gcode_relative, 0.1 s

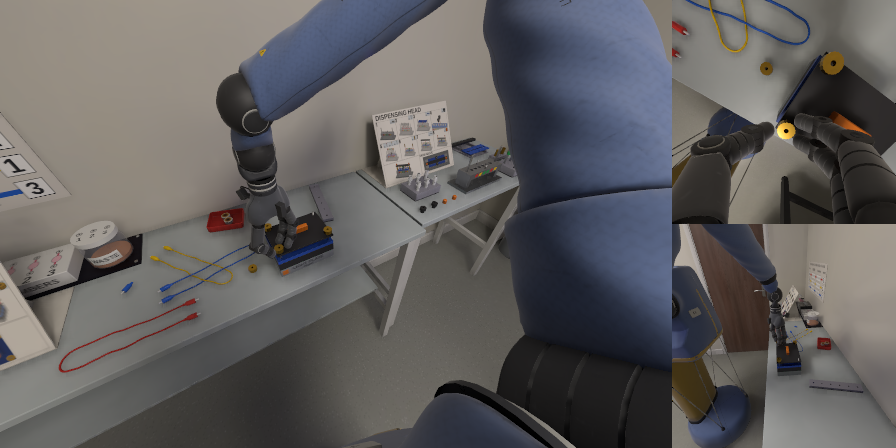R 605 -70 122, 0 -1 -100, 57 -82 0, 25, tips 0 -24 177, 15 23 178, -15 23 178. Base. Camera 133 -37 593, 69 -29 -66, -39 -92 0

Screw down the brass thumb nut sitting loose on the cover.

G91 G1 X-0.3 Y-0.5 Z-0.1 A0.0 B0.0 C10.3 S24.7
